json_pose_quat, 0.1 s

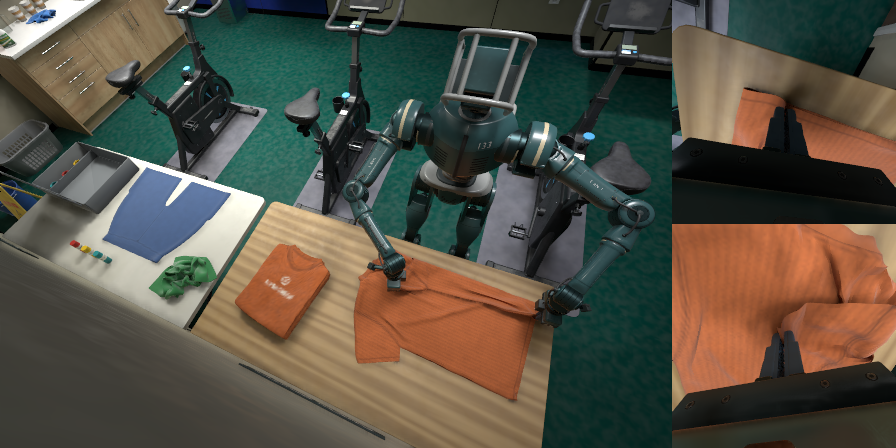R 517 -95 864, -1 0 -100, -94 -33 1, 4. L 431 429 850, 0 1 -100, 100 6 0, 3. Base. Camera 953 26 2079, -43 -32 -85, -41 90 -13
{"right": {"position": [0.517, -0.095, 0.864], "rotation": [0.002, 0.816, -0.577, -0.005], "gripper": 0.004}, "left": {"position": [0.431, 0.429, 0.850], "rotation": [0.005, -0.684, -0.730, -0.004], "gripper": 0.003}, "base": [0.000, 0.000, 0.000]}

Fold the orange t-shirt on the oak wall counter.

{"right": {"position": [0.516, -0.095, 0.859], "rotation": [0.003, 0.817, -0.577, -0.005], "gripper": 0.000}, "left": {"position": [0.429, 0.429, 0.847], "rotation": [0.005, -0.684, -0.730, -0.003], "gripper": 0.005}}
